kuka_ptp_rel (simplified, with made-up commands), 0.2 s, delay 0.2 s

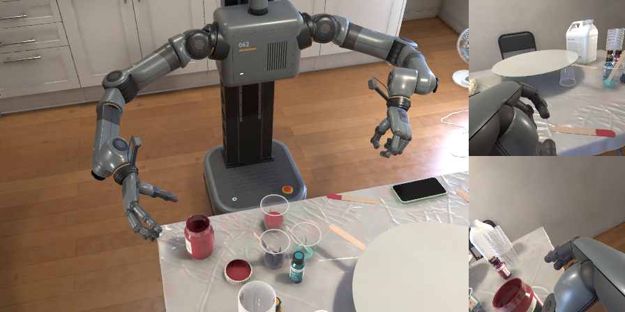R joints 27 74 -26 70 -49 30 -166, 702 -407 113, 44 77 -45, 87 -50 0, 96, tips 17 -10 123, 29 103 125, 6 103 125, -18 103 121. L joints 27 71 -13 101 -101 52 -144, 609 215 107, 17 -50 -85, -99 -7 -15, 17, tips 17 -23 107, 26 -70 109, 6 -44 75, -13 -40 67. Torso joints 425. Camera 1517 -386 1018, -73 14 -67, 21 98 -2

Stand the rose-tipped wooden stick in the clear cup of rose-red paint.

R: GRIP(96.0)
L: PTP_REL {A1 6.46, A2 -3.41, A3 -5.17, A4 -4.99, A5 -2.07, A6 3.94, A7 -5.98}
L: GRIP(17.6)
